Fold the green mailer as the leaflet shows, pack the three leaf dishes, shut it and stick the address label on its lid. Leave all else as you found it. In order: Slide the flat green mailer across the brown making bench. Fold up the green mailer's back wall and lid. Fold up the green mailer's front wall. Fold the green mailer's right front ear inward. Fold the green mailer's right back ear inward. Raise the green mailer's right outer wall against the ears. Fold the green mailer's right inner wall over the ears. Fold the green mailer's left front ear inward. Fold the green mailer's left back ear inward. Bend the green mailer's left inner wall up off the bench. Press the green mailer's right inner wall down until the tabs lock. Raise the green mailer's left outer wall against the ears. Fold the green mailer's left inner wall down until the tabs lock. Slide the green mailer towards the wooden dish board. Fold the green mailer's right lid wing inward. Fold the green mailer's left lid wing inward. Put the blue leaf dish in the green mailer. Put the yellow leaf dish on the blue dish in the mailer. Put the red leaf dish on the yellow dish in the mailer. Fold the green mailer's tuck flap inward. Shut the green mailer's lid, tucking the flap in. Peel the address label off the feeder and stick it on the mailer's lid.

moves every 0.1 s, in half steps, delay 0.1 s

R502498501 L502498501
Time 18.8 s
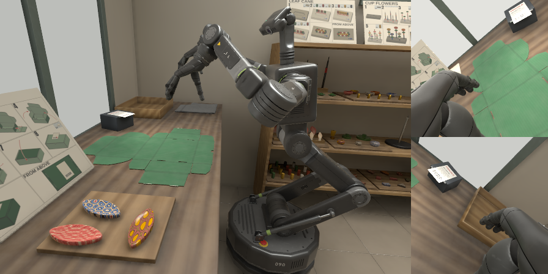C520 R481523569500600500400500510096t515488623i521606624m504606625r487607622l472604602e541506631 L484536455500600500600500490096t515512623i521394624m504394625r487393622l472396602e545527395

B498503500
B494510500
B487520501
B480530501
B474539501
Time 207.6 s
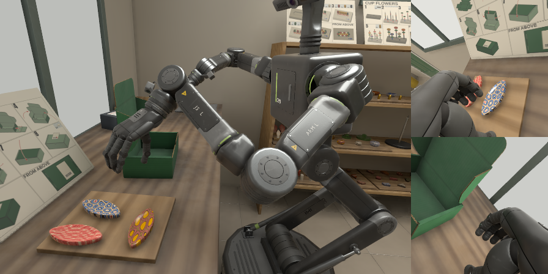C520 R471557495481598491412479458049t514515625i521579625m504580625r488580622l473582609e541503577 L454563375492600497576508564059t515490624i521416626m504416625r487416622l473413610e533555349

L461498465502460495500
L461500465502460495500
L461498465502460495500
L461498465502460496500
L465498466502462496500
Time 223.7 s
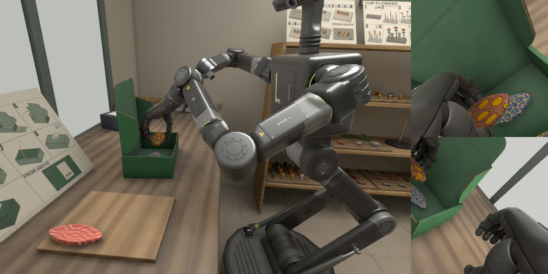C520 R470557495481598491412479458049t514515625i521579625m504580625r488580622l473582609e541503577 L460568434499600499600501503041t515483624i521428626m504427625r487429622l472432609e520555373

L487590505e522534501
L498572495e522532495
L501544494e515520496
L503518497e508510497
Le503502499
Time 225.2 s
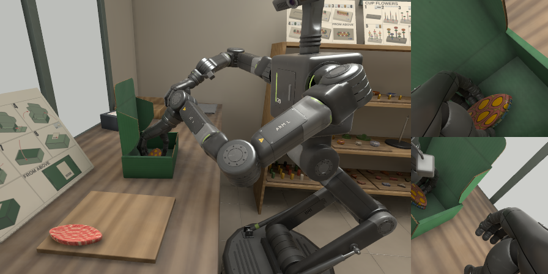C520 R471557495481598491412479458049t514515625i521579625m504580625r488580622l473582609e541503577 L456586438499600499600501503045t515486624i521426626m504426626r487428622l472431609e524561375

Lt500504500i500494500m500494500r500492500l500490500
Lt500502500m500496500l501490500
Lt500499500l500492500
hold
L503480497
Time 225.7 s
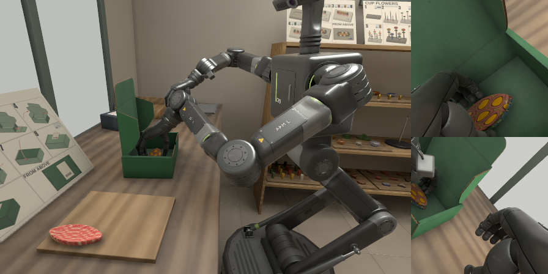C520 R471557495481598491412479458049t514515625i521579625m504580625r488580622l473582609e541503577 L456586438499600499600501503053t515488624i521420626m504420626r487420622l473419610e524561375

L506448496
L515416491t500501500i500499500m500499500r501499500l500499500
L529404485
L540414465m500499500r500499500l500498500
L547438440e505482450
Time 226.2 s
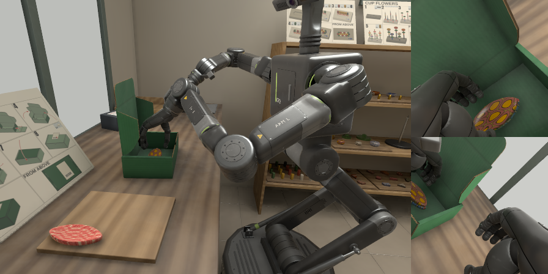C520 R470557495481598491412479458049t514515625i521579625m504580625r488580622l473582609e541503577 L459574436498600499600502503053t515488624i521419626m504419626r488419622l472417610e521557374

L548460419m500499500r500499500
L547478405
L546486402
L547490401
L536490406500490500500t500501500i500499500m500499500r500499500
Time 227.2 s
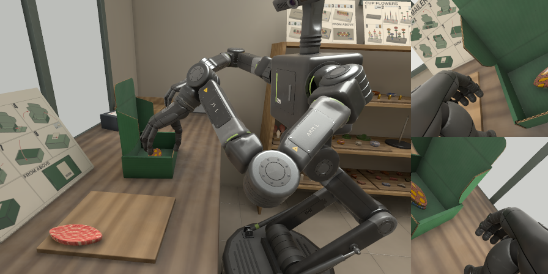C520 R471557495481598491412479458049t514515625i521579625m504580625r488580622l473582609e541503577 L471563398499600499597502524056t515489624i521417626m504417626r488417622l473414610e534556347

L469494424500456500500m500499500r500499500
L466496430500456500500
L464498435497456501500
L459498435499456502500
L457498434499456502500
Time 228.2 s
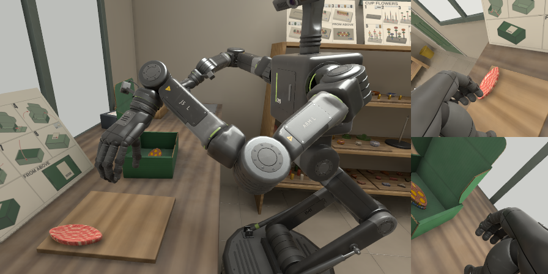C520 R471557495481598491412479458049t514515625i521579625m504580625r488580622l473582609e541503577 L452563365500600499557501582058t515490624i521417626m504417626r488416622l473413610e528549350

L455498434499456502500
L455498434499456502500
L453498435499456502500i500499500m500499500
L453498435497456501500
L464498449497464501500
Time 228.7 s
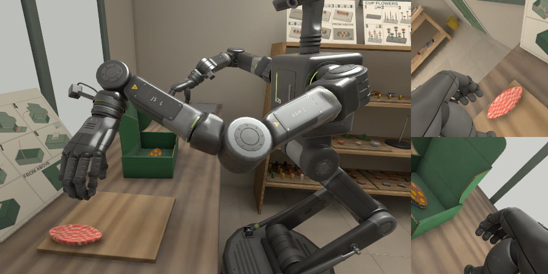C520 R471557495481598491412479458049t514515625i521579625m504580625r488580622l473582609e541503577 L441563349500600499523501597058t515490624i521417626m504416626r488415622l473413610e520540357

L483498470
L496498489499494502500
hold
hold
hold
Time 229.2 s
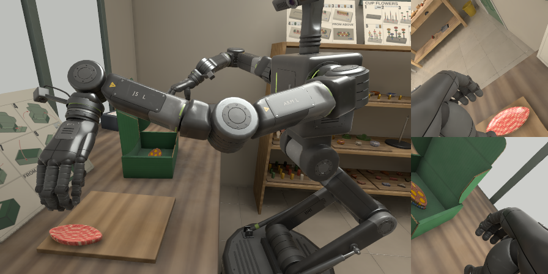C520 R471557495481598491412479458049t514515625i521579625m504580625r488580622l473582609e542503577 L436563342500600498507502600059t515490624i521416626m504416626r488415622l473413610e515533363

hold
hold
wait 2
L499540497500506500500
L495582498500510500500
L495606498500512500500e512544497
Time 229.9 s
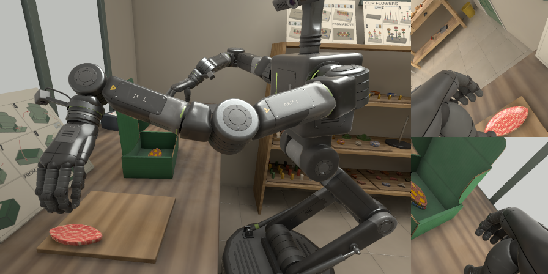C520 R471557495481598491412479458049t514515625i521579625m504580625r488580622l473582609e542503577 L436567342500600498510502600059t515490624i521416626m504416626r488415622l473413610e516534363

L495590498e511534500
L499576497500504500500
L503562499
L502536501
L503514499
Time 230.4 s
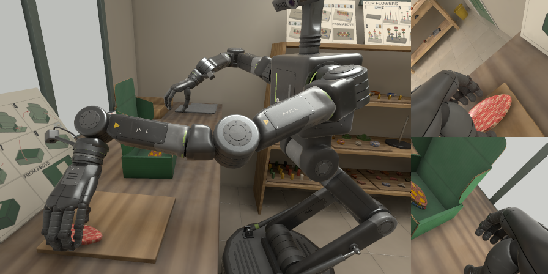C520 R471557495481598491412479458049t514515625i521579625m504580625r488580622l473582609e542503577 L435587342501600498514502599059t515490624i521416626m504416626r488415622l473413610e518543364

Lt500501500
Lt500497500i500502500m500503500r500503500l500502500
Lt500492500i500508500m500509500r500508500l500507500
Lt500488500i500511500m500512500r500512500l500510500
Lt500495500i500501500m500501500r500505500l500505499
Lt501481497i499507498m500503498r500504500l500504500
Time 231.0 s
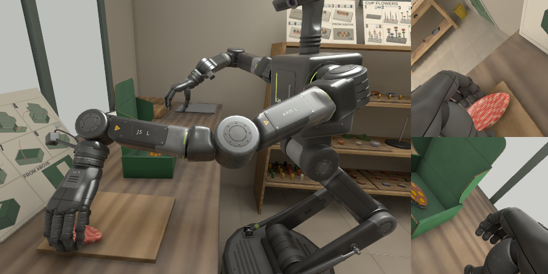C520 R471557495481598491412479458049t514515625i521579625m504580625r488580622l473582609e541503577 L435587342500600498515502599048t515486625i521423626m504424626r488423622l473421610e518543364

L503502497t503466490i499516496m500508497r500503500l500504500
Lt505456483i499523494m501513496
Lt504459484r500507498
Lt504459484i499525493m501515496r500508498l500503500
hold
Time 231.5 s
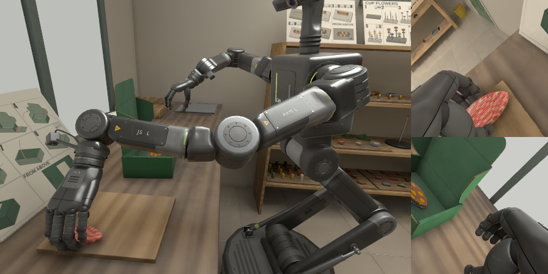C520 R471557495481598491412479458049t514515625i521579625m504580625r488580622l473582609e541503577 L435588342500600498515502599040t515479624i521424625m504424625r487426622l473426609e518544364

Lt503463487i500523495m500514497r501506499
Lt502467489i500519496m500512497r501505499
Lt501471491i500517497m500511498
Lt500475493i500514497m501509498r500504499
L501480498500504500500t500480495i500512498m501508498r500503499
L501444498500508500500t499481496
L502408501499518502500
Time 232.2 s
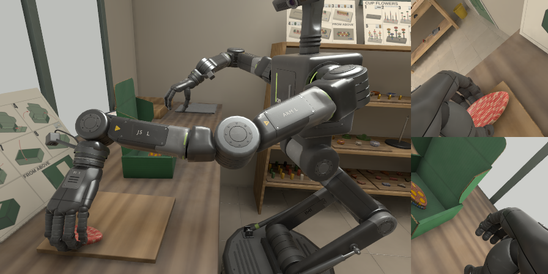C520 R471557495481598491412479458049t514515625i521579625m504580625r488580622l473582609e541503577 L435587342501600498515502599041t516481624i521425625m504425625r487427622l473429609e518543364

L506392505499530502500t500477495i500513498
L517406516500538500500t501473493i500514497m500508498
L528428530501542498500t501470492i499515497m500509498
L540456547501544498500
L553476562500544500500e540528455
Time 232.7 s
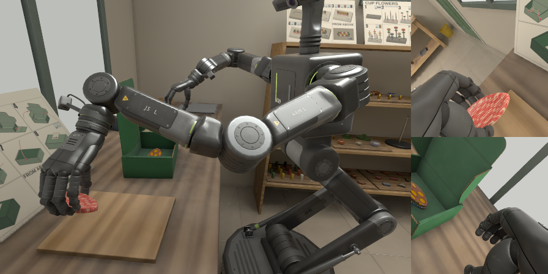C520 R471557495481598491412479458049t514515625i521579625m504580625r488580622l473582609e542503577 L437567345499600498538502593041t515481624i521426625m504425625r487427621l473429609e522541355

L561488574500542500500e542532460
L567494581501542498500e541530468
L568498583503544499500t501472492i500515497e538530475
L568498582503544499500e534526478
L568500582501542498500
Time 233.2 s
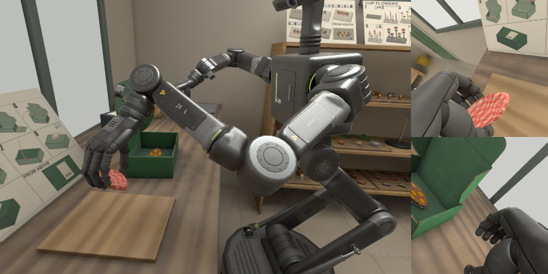C520 R471556495481598491412479458049t514515625i521579625m504580625r488580622l473582609e542503577 L451563362499600498568503573041t515481624i521425625m504425625r487427621l473429609e531548346

L568500583501542498500t501473493i499514497
L563500584501542498500
L555498582503544499500
L545500589503544499500t501474493m500509498
L538502596501544498500
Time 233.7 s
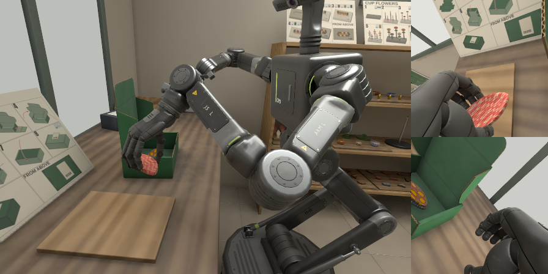C520 R471557495481598491412479458049t514515625i521579625m504580625r488580622l473582609e541503577 L466564381498600498589502546041t515481624i521425625m504425625r487427621l473429609e537554343

L526504602501542498500
L514504605501542498500t501475494i500513497e474504534
L500502607503538499500
L486504608502532501500
L473504608502520501500
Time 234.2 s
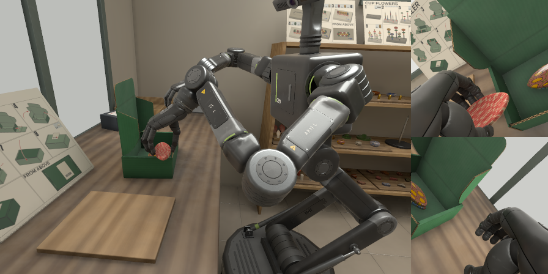C520 R471557495481598491412479458049t514515625i521579625m504580625r488580622l473582609e541503577 L471565405499600499599501513041t515481624i521425625m503425625r487427621l473429609e533556350

L462502608500510500500
L453506608
L450514605e453486589
L455536585t501474493r501503500e467482558
L467566549e490498526
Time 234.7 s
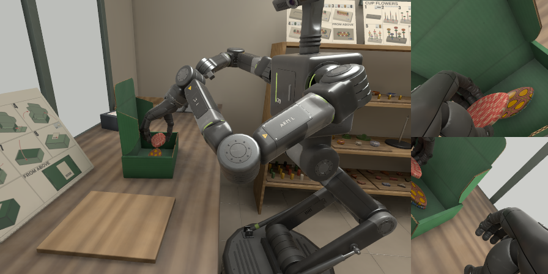C520 R470557495481598491412479458049t514515625i521579625m504580625r488580622l473582609e541503577 L462567431499600499600501503041t515481624i521425625m503425625r487427621l473429609e521555370

L481580513e510518502
L494572499t501473493i500514497r500504499
L500546496
hold
hold
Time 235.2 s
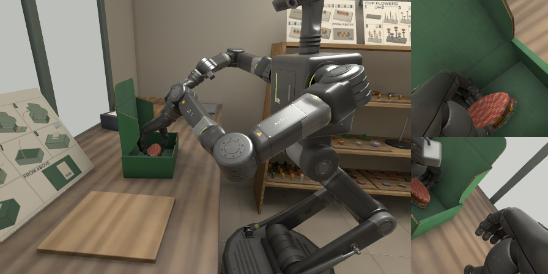C520 R471557495481598491412479458049t514515625i521579625m504580625r488580622l473582609e541503577 L457582437499600499600501503041t515481624i521425625m503425625r487427622l473429609e521557373

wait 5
L502498496
hold
hold
hold
Lt500479495i499511498m501507498r501503500
Lt500493499i500504500m500502500r500501500
Lt500501500i500499500m500499500r500499500l500499500
Lt500501500i500499500r500499500l500498500
L501500498t500501500i500498500m500498500r500498500l500497500
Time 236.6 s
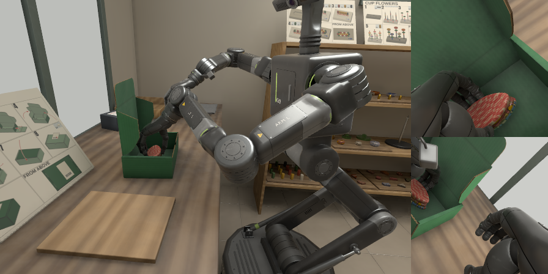C520 R471557495481598491412479458049t514515625i521579625m504580625r488580622l473582609e541503577 L457583437499600499600501503044t515483624i521424625m504424626r487426622l473428609e522557373

Lt500502500i500498500m500498500r500497500l500497500
Lt500505500i500495500m500495500r500493500l500493500
Lt500504500i500496500m500497500l500492500
Lt500502500i500498500l500493500
hold
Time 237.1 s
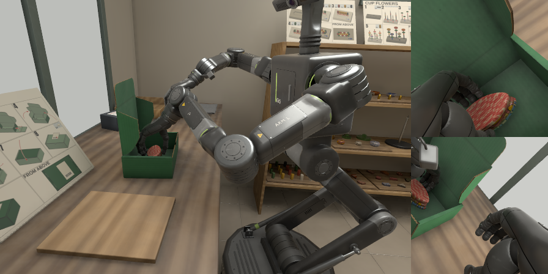C520 R471557495481598491412479458049t514515625i521579625m504580625r488580622l473582609e541503577 L456583437499600499600501504053t515488624i521419625m504420626r487419622l473419610e522558373

L503492499t500499500
L508462497
L516428494
L532406482
L546410466499502502500i500501500r500501500
L552430438500508504500e515480434
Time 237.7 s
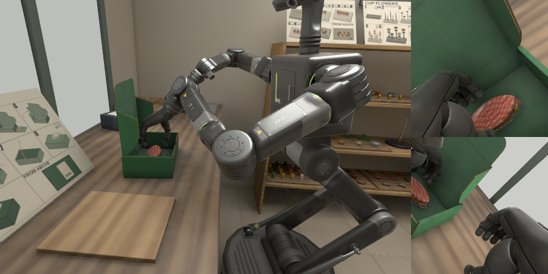C520 R470557495481598491412479458049t514515625i521579625m504580625r488580622l473582609e541503577 L459573436498600500600502503052t515487624i521419625m504420626r487419622l473417610e520554372

L552452414501516507500t500499500l500501500
L549470397501520507500m500501500
L546476394500520509500
L541480391500520509500
L535482389502520510500
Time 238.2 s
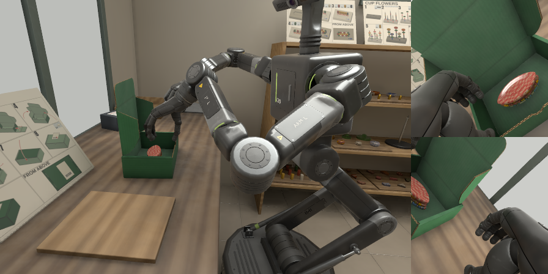C520 R471557495481598491412479458049t514515625i521579625m504580625r488580622l473582609e541503577 L470561417493600501599508492051t515486624i521420625m504420626r487420622l473418610e529552352

L527484387502520510500
L521484386501522512500
L516486387503522512500
L514488392503520512500e613458421
L510490425503512508500
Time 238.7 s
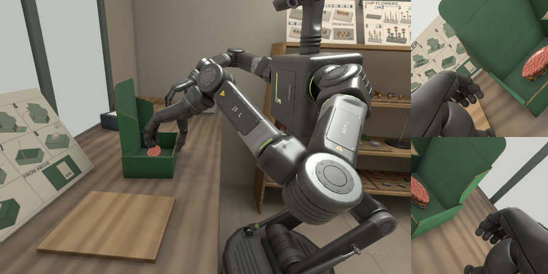C520 R471557495481598491412479458049t514515625i521579625m504580625r488580622l473582609e541503577 L475558391484599504595517475051t515486624i521420625m504420626r487420622l473418610e552548328

L505494465500506504500
hold
hold
hold
hold
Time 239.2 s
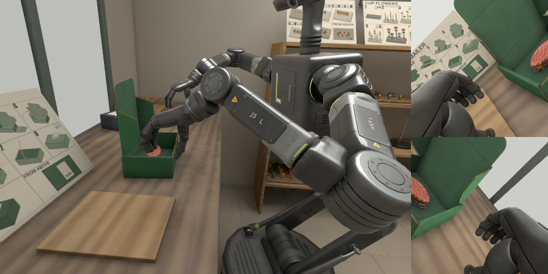C520 R471557495481598491412479458049t514515625i521579625m504580625r488580622l473582609e541503577 L476557381480598506593521470051t515486624i521420625m504420626r487420622l473418610e562544322

hold
L501498503
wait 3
Lt501500500
Lt516494501i500490500m500496501r500499500
Lt542471493i502471495m500482502r499488500l499496499
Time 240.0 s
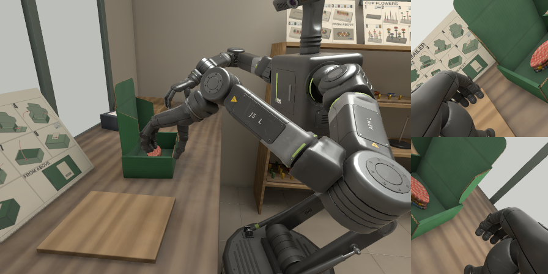C520 R471557494481598491412479458049t514515625i521579625m504580625r488580622l473582609e541503577 L476557382480598506593521470051t515486624i521420625m504420626r487420622l473418610e562544322

Lt552449477i504454485m500449493r498472499l495484495
Lt535434460i505451474m501443484r497455489l491473488
Lt502437456m501456480r497456481l490470482
Lt485459470i501486488m501479486r498471483l493479485
Lt488483488i500494494m500490491l497489491
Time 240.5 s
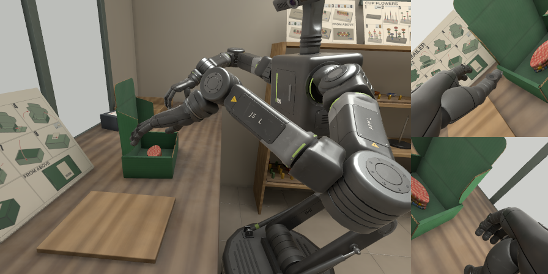C520 R471557495481598491412479458049t514515625i521579625m504580625r488580622l473582609e541503577 L476557382480598506593521470040t573415586i526362603m504359613r484374613l464391598e562544322

Lt491495499i500497497m500493494r499492493l498493493
L502492505m500495495r499494494l499496495
L503464532502494505500
L502432564503486508500t498499500m500498498
L501412586501482512500t499499499m500497497r500499499
